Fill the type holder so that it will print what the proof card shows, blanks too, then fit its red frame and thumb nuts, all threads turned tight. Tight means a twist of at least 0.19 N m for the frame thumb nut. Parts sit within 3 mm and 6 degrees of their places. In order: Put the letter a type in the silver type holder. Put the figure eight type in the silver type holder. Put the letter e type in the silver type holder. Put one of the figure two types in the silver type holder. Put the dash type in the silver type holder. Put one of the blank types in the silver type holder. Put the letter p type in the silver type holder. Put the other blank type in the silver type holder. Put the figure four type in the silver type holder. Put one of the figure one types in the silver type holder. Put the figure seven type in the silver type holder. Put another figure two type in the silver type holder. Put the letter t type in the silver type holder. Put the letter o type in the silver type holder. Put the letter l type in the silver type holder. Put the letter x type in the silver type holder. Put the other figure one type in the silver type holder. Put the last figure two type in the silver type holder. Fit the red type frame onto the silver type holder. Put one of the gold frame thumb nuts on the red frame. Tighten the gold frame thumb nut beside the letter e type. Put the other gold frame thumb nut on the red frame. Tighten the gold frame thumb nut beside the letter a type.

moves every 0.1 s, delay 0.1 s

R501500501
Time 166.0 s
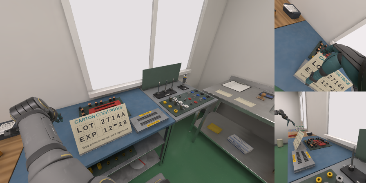C531 R407596331500600500456500590081t513490603i518589604m503590605e481566262 E474531

R501497501
R501491501e500491500
R501481501e500482500
R501471501e500474501
R501466501e500471502
R500467501e499471501
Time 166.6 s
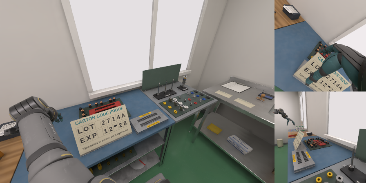C531 R407595331500600500456500590081t513490603i518589604m503590605e481566262 E474531

R501468501e499470501
R501469501e500470500
R501471501e500470500
R501476501e500471498
Re500479498
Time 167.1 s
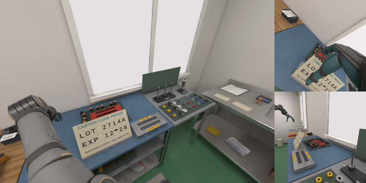C531 R407594331500600500456500590081t513490603i518589604m503590605e481566262 E474531

R501492501
hold
hold
hold
hold
hold
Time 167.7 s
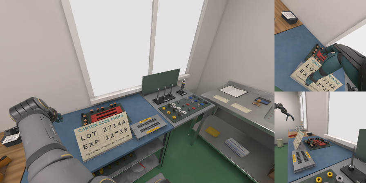C531 R407596331500600500456500590081t513490603i518589604m503590605e481566261 E474531

R502496501500500501500
R504486500502499502500
R508471499504498504500
R514454499506498507500
R522439500507497509500
R532429504508498511500
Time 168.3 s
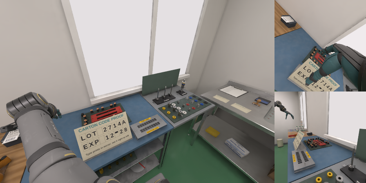C531 R409587331495600504455494589081t513490603i518589604m503590605e484564261 E474531

R542424511507498513500e546475505
R552426521506499513500e552475513
R559437535503500513500e555476524
R563455550500501510500e553480534
R562478566496502508500e548485546
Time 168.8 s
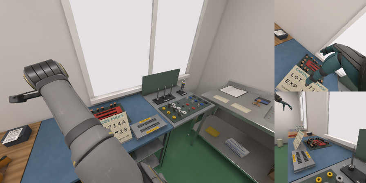C531 R426559337479597513455479587081t513490603i518589604m503590605e501555263 E474531

R557498582493502507500e540491559
R549515596490502507500e529500571
R538531606490503507500e516509578
R527549608490503504500e501518580
R516568604492504499500e488526576
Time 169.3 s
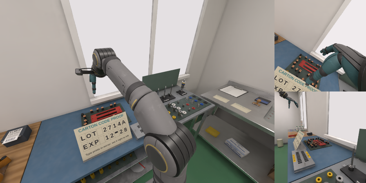C531 R445560368469595504459483590081t513490603i518589604m503590605e516552285 E474531

R506583593493503494500e477532568
R497591578496502489500e468536558
R491592562498500485500e463538547
R487586547501499482500e462537536
R485576534503497482500e464535527
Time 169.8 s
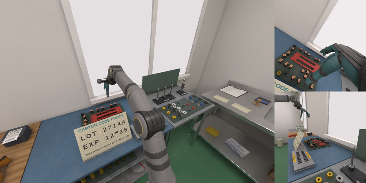C531 R447591400479598496461495592081t513490603i518589604m503590605e509564311 E474531

R485563523504497483500e468530518
R487549515504497486500e474524512
R491533509503497490500e481517507
R495519505502498494500
hold
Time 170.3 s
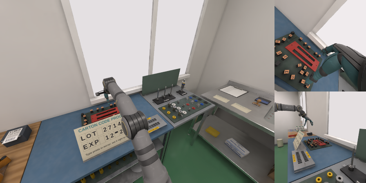C531 R443613408498600500457500590081t513490603i518589604m503590605e497575319 E474531

R500503501
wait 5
R501499500
hold
hold
Rm500499500
Ri498500500m500487500
Ri497500500m500460488
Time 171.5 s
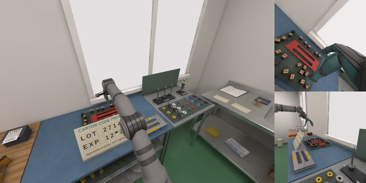C531 R443614409500600500456500590081t513490603i518589604m503590605e496577319 E474531

Ri496500500m501453471
R501499501m502462460
Ri498500500m502482467
hold
Rm500499494
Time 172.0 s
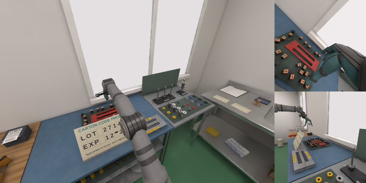C531 R443614409500600500456500590061t513490603i514589604m505538569e496577319 E474531

hold
B502502500
B509509501
R500500500 B518519502
B528529504
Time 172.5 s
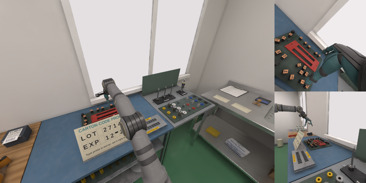C531 R442614409500600500456500590061t513489603i513589604m505537563e495577319 E474531

B536537505
B543544505
B546548505
B547549506
B546547506
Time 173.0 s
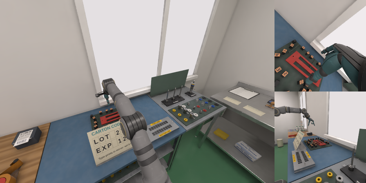C531 R443614409500600500456500590061t513489603i513589604m505537563e495577319 E474531

B543544506
B537538505
B529530504
B520520502
B510510501
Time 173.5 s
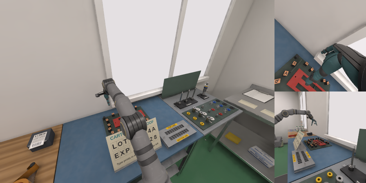C531 R443615409500600500456500590061t513489603i513589604m505537563e497577319 E474531

hold
hold
hold
hold
hold
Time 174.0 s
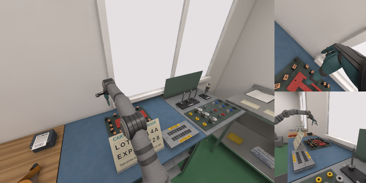C531 R443614409500600500456500590061t513489603i513589604m505537563e495577319 E474531

hold
R501509498500498500500t500502500i500499500
R501520496500495500500t500507501i499493501
R502537493500491500500t500512501i500489501
R502551491500487500500t500515501i500486501
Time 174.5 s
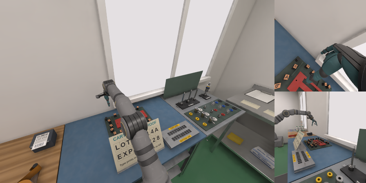C531 R443618408500600500454500589055t513493604i513585605m505537563e496576319 E474531

R503563489500485500500t500513500i500486500
R503572488500483500500t500512500i500487500
R503576488500483500500t500513500i500488500
R503577487500482500500t500505500i500496500
R502573488500484500500t501517498i501485498m500500498
